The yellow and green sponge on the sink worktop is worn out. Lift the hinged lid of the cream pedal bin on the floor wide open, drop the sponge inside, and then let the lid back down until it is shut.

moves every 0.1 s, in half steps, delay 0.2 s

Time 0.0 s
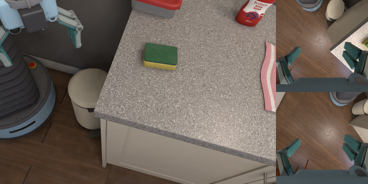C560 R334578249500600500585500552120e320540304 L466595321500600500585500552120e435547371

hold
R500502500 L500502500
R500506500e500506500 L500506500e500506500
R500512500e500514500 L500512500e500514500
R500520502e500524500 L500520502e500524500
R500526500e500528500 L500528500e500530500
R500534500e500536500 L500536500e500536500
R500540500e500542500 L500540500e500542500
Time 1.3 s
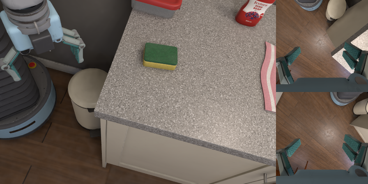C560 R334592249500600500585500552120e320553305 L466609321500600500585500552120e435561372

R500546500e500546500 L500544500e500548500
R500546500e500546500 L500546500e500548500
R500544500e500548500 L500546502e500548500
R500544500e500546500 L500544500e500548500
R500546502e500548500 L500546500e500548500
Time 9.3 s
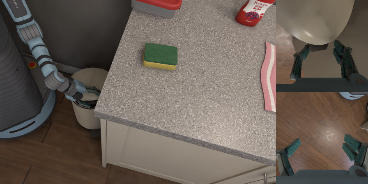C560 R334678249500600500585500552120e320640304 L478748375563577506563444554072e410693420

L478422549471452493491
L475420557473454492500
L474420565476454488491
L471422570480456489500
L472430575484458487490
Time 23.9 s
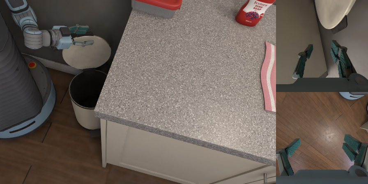C560 R334678249500600500585500552120e320640304 L467694426575540552450482585056e398693446

L473546504490506515500
L478540497492506515500
L488522498494504509500
hold
hold
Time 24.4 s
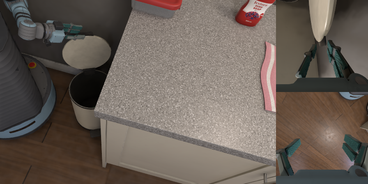C560 R334678249500600500585500552120e320640304 L458704435574549547452489587034e387687460

hold
L501498482502508510500
L504498462505516521500
L510500437506526527500
L515504419507534531504
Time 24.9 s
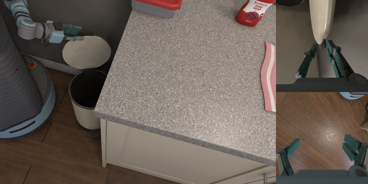C560 R334678249500600500585500552120e320640304 L457705434573552545454487588034e387687459

L523514406507540531500
L528526401506540529511
L532540402504540525500
L533552404507540521509
L534562412509540518500
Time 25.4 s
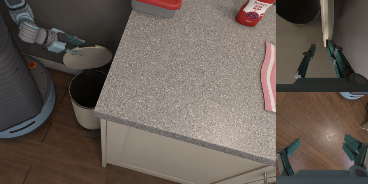C560 R334678249500600500585500552120e320640304 L462707413568567529486473595046e397693445

L534570414514542516508
L532576424516544515500
L530582428520546513509
L528584438523546510500
L527586444527548508507
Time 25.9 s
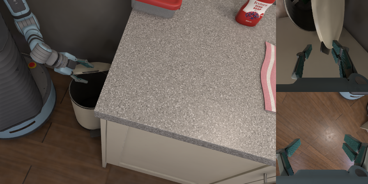C560 R334678249500600500585500552120e320640304 L471723391564575516523462589063e405694432

L524582451529550507500
L521580457529550507506
L518576464529550507500
L517576468531548507504
L514566476530544505500
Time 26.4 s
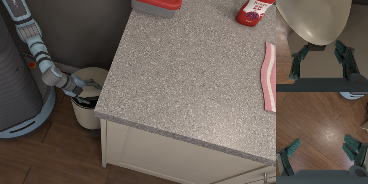C560 R334678249500600500585500552120e320640304 L478745377564576511557444560084e410693421

L509556481524538504500
L506544487518530503500
L505532493514520502500
L505522497510514502500
L504516501506510501503
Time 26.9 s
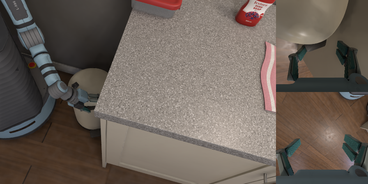C560 R334678249500600500585500552120e320640304 L481761370564576507574436522088e415690411

L504510501504508501500
L502510500504506501500
L502508500504504501500
L502508500504504501500
L502508500504504501500
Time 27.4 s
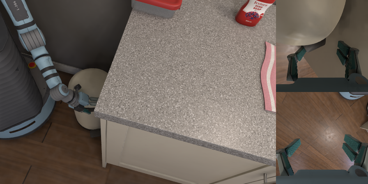C560 R334678249500600500585500552120e320640304 L482765369564577506576436512092e417689407

L502508500504506501500
L502508502
L502508500502504500500
L500508500504504501500
L498508498504504501503
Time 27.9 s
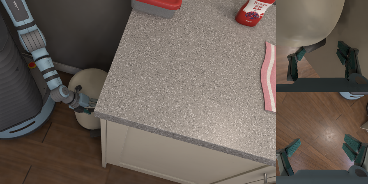C560 R334678249500600500585500552120e320640304 L482767369564577506576436507091e418687405

L491506493502504500503
L486500488500502502505
L486488486499504506500
L488474484498506512507
L487456480497510518500
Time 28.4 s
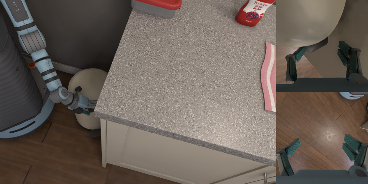C560 R334678249500600500585500552120e320640304 L481768367564577506577436503099e418686403

L486438473497512520513
L490414474498508514500
L499400480499504506507
L504410488
L506428491
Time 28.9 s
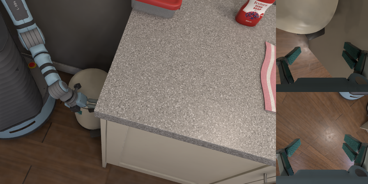C560 R334678249500600500585500552120e320640304 L478755362553585500584447498119e415690410

L503462494
L502484498
hold
hold
L500500500
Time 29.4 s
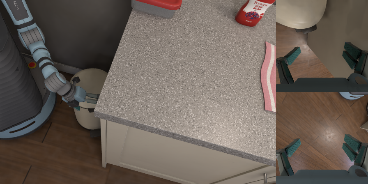C560 R334678249500600500585500552120e320640304 L478740360553585499585447498120e415690411

hold
hold
hold
hold
hold
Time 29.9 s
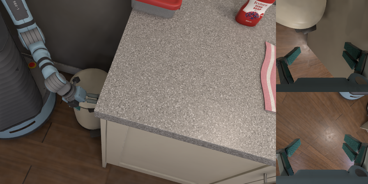C560 R334678249500600500585500552120e320640304 L478740360553585499585447498120e415690411

hold
hold
